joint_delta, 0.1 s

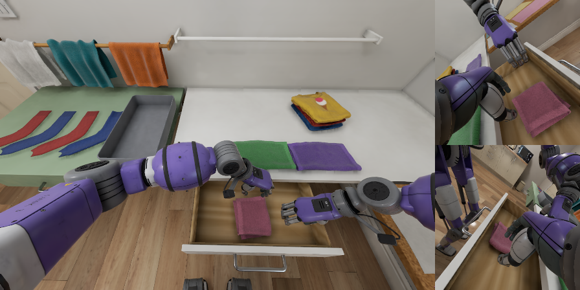R joints 115 79 -146 117 -55 25 87, 260 -251 819, 0 4 -100, 4 100 4, 44, tips 15 17 124, 21 76 125, 4 76 125, -12 77 121. L joints 69 16 -82 97 59 -54 -15, 350 -128 825, 0 1 -100, 0 100 1, 44, tips 15 -17 124, 21 -76 126, 4 -77 125, -13 -77 121. Torso joints 474. Base. Head 0 52. Camera 140 0 1357, 62 0 -78, 0 -100 0

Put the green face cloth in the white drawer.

R503523535504455535552501t500500500i500500500m500500500r500500500 L508522508521518494494501t500500500i500500500m500500500r500500500 E500500
